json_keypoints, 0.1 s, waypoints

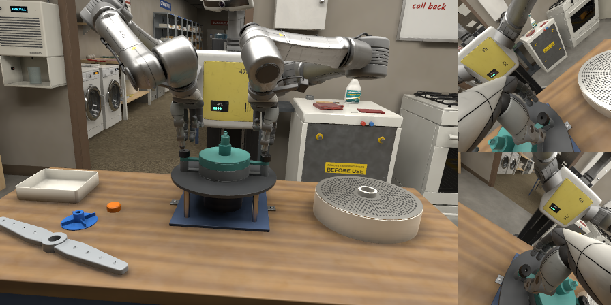R 551 -99 1004, 0 1 -100, -100 10 0, 49, tips 13 18 134, 26 83 136, 7 83 135, -11 44 71. L 551 110 1003, 0 1 -100, 100 -10 0, 58, tips 13 -13 134, 25 -88 136, 6 -88 135, -11 -43 71. Base. Camera 1382 57 1245, -95 -5 -31, -6 100 4
{"right": {"points": [551.1, -99.8, 1123.9, 585.1, -102.2, 1003.8, 516.3, -95.6, 1004.1], "thumb": [13.2, 18.0, 134.2], "index": [25.6, 83.2, 135.6], "middle": [6.8, 83.4, 135.4], "ring": [-10.8, 43.9, 71.3]}, "left": {"points": [551.6, 109.8, 1123.1, 590.3, 106.7, 1002.9, 512.4, 114.3, 1003.2], "thumb": [12.5, -13.5, 133.9], "index": [25.4, -88.1, 135.9], "middle": [6.4, -88.0, 135.4], "ring": [-10.8, -43.5, 71.0]}, "base": [0.0, 0.0, 0.000]}

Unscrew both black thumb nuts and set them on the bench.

{"right": {"points": [551.4, -100.0, 1121.5, 584.9, -102.3, 1001.4, 517.0, -95.8, 1001.7], "thumb": [13.8, 20.3, 134.2], "index": [25.6, 81.2, 135.6], "middle": [6.8, 81.4, 135.4], "ring": [-10.8, 44.1, 71.4]}, "left": {"points": [551.3, 109.2, 1120.7, 590.1, 106.1, 1000.7, 512.6, 113.4, 1000.7], "thumb": [13.2, -15.5, 133.9], "index": [25.4, -86.6, 135.9], "middle": [6.4, -86.0, 135.4], "ring": [-10.8, -43.5, 70.2]}, "base": [0.1, -0.2, -0.001]}
